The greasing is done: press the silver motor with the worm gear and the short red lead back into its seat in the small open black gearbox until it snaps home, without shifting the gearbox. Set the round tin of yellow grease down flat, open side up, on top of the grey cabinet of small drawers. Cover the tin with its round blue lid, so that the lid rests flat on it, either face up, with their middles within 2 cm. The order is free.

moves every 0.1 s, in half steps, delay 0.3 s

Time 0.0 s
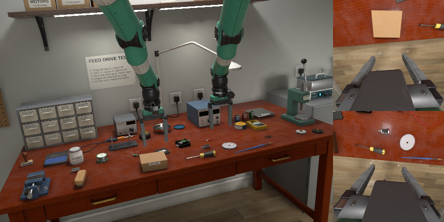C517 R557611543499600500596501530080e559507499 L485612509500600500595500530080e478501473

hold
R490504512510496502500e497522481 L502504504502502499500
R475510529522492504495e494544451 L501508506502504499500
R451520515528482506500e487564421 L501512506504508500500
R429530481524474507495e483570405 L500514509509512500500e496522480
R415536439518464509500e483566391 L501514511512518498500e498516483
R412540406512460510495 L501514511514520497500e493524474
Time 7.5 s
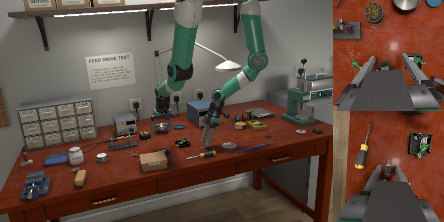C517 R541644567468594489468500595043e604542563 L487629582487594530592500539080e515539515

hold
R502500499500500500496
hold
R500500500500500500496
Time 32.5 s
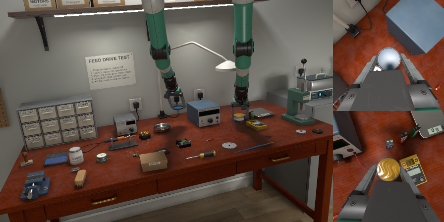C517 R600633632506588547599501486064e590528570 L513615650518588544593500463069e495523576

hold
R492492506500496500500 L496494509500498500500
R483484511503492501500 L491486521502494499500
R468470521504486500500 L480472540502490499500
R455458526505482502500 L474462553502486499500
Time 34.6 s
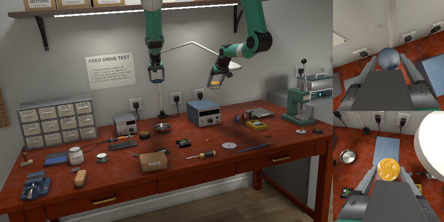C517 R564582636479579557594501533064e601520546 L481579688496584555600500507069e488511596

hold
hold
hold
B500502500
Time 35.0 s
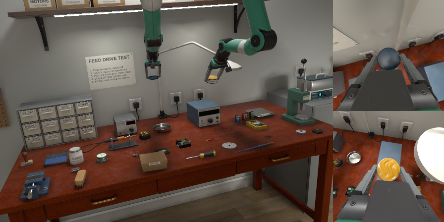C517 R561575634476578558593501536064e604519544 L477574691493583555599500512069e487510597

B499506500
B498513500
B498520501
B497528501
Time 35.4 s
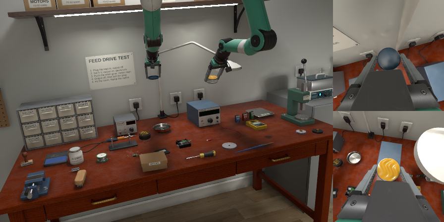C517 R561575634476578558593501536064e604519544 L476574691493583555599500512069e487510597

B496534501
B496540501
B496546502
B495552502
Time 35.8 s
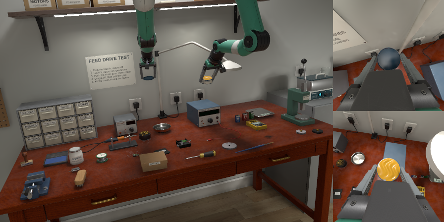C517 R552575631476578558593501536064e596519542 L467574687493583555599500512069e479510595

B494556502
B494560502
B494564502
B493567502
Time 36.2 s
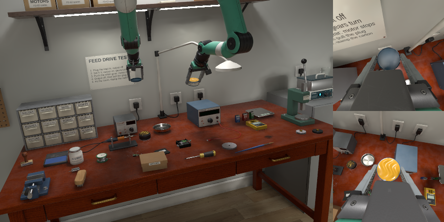C517 R531575625476578558593501537064e577519536 L446574681493583555599500513069e461510589

B493569502
B493571502
B493573502
B493573502
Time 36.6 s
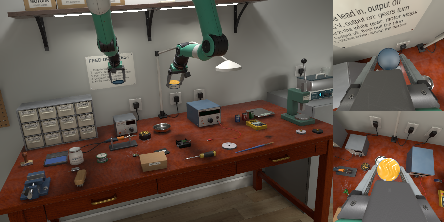C517 R504575617476578558593501537064e551519529 L419574672492583555599500513069e434510580

B493572502
B493571502
B493570502
B493568502
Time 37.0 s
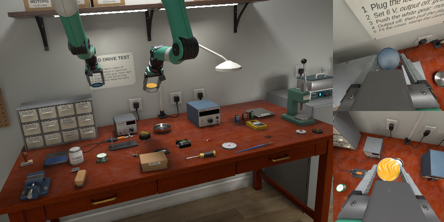C517 R474575607475578558593501538064e522519520 L388574662492583555599500514069e404510571

B494564502
B494561502
B495556502
B495552502
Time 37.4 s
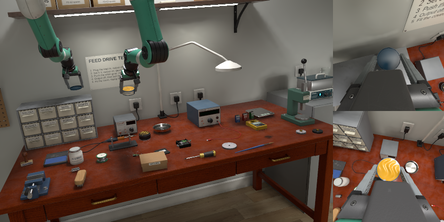C517 R445575598475578558592501538064e493519511 L359574653492583555599500515069e375510561

B496546502
B496541501
B497534501
B497528501
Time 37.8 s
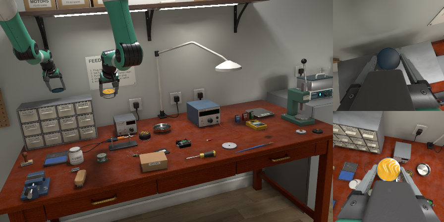C517 R422575591475578558592501539064e469519503 L335574645491583555599500515069e351510553

B498521501
B498514500
B499507500
hold
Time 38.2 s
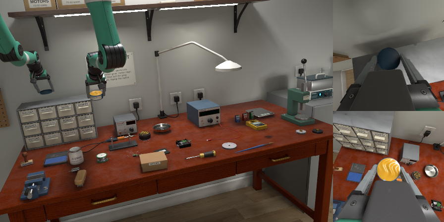C517 R408575587474578558592501539064e455519499 L321574640491583555599500515069e336510548

hold
hold
hold
R497500504
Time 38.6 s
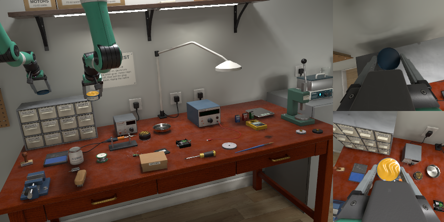C517 R405575586474578558592501539064e451519497 L319574639491583555599500515069e333510546

R486500516503500501500
R473502535504498500500
R454504558507498501500
R437508578
R426508591505496502500
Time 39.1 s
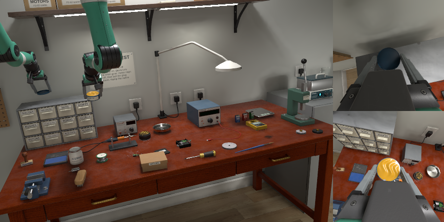C517 R405575587474577558592501539064e451520498 L319574639491583555599500515069e333510546

R420508597
R421508599500496500500
R419508599497496499500
R420508601494496497500
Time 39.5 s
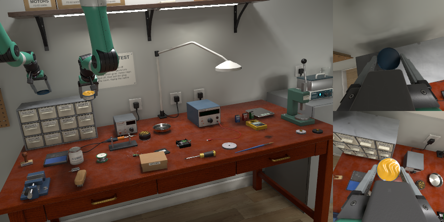C517 R395577600473575560591500540064e444524511 L319574639491583555599500515069e333510546

R421508599491496496500
R424508595487496493500
R431510587482496491500
R444508570481498490500
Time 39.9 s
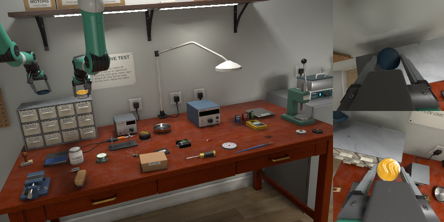C517 R381578618472576559590500543064e431525531 L319574639491583555599500516069e333510546

R462504552481498490500
R480502526487500493500
R492500511
hold
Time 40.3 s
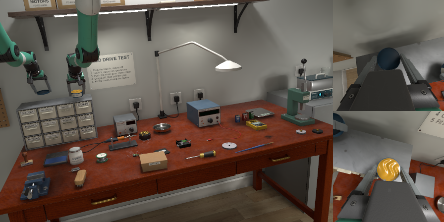C517 R368580635475583550589500545064e416516554 L319574639491583555599500516069e333510546

hold
hold
R500514500495500498500
R499528503492500498500
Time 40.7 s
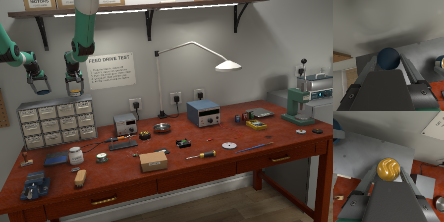C517 R365581638477586546589500545064e411511561 L319574639491583555599500515069e333510546

R499530503
R501524502496500497500
R500514500
R500506500500500500515
hold
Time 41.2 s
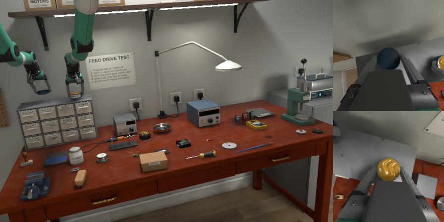C517 R365584639478588543589500545064e409507565 L319574639491583555599500515069e333510546

hold
hold
hold
hold
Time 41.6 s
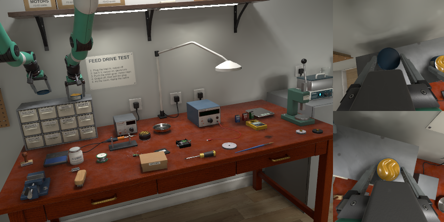C517 R365586639479588542589500545079e409506566 L319574639491583555599500515069e333510546

R503488496
R505474493
R510460490513500507500
R522454491523504513500 L503500501
R547464502524510512500 L520502499500504500500
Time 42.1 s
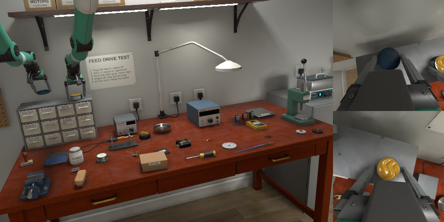C517 R366585638479588542589500545079e409507565 L319574639491583555599500515069e333510546

R570478522517516507500 L541502501500508500500
R586490534511520503500 L566502501500514500500
R592496537505522502500 L587502501500518500500
R593498539503522501500 L602504500498522501500
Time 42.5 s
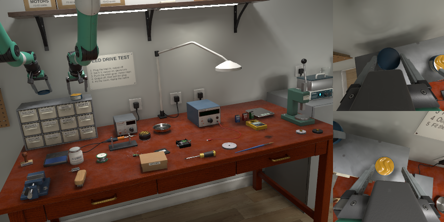C517 R371578637475581553591500542079e416516555 L321574639492583555599500514069e333510546

R594498541503522501500 L610504503497522499500
R593498539500522500500 L612504502499522498500
R590500538500522500500 L612504502499522498500
R581498534499520498500 L606504500499522498500
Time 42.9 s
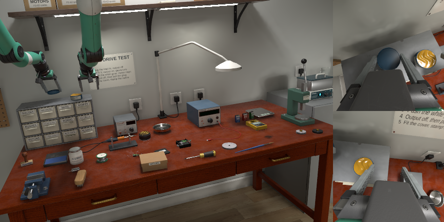C517 R388577644482579558596500529079e423518553 L337575639498583555600501503069e338511545

R571498530499518498500 L598502502499522498500
R552498522497514499500 L577504500500518500500
R538500516497510499500 L556502502500512500500
R520500508 L530502500
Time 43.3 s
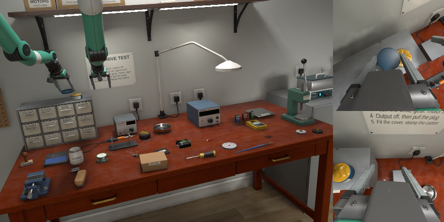C517 R404577650490579560599500517079e426518555 L357576639506584554599500489069e344510547

L513500500
hold
R500500500
hold
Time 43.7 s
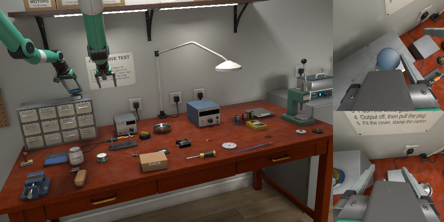C517 R410577653493580560599500511079e428517558 L366576639509584554598500482069e349508548

hold
L498504501496502500500
L498510501491502500500
L499512503488502502500
L500514500488500502500
L500514500490500503500
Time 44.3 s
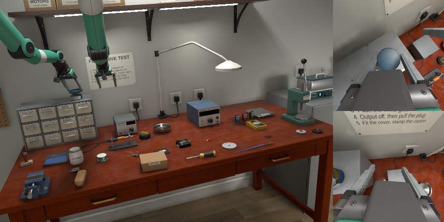C517 R410577653493580560599500511079e428517558 L366576639510584553598500482069e349508549

L499516498494500501500
hold
L500506500500500500511
L500502500500500500500
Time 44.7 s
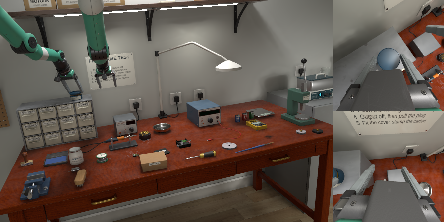C517 R410577653493580560599500511079e428517558 L366579639509588547598500481069e350502555

hold
hold
hold
hold
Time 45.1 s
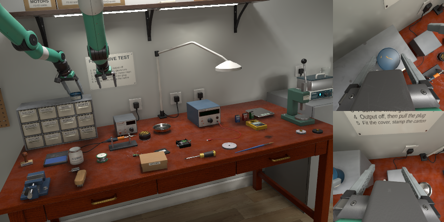C517 R410577653493580560599500511079e428517558 L366580639509588546598500481073e350500556

L500484496504500498500
L494470489508500498500
L474464485517496498500
L449466484525490496500
L424476488523484497500
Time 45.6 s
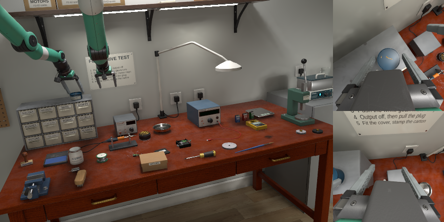C517 R410577653493580560599500511079e428517558 L366579639509588547598500481080e350501555

L409486494517480498500
L406494498512480501500
L413496499507482501500
L431498498503486501500
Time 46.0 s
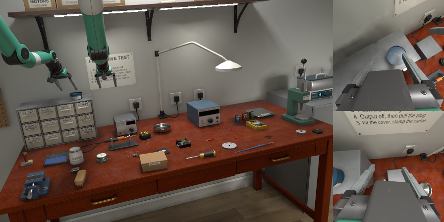C517 R410577653493580559599500511079e428517558 L356573636508581558599499488080e345513542

L450498499503488501500
L472500499
L488500499
hold
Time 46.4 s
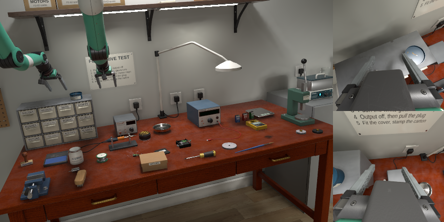C517 R410577653493580560599500511079e428517558 L342573636502578562600500498080e340516538

hold
hold
hold
hold
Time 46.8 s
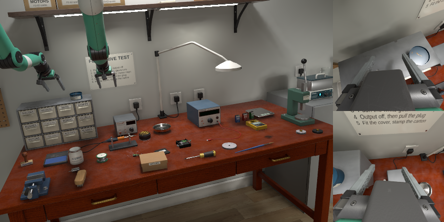C517 R410577653493580560599500511079e428517558 L339572636500578563600500500080e339516537

hold
hold
hold
hold
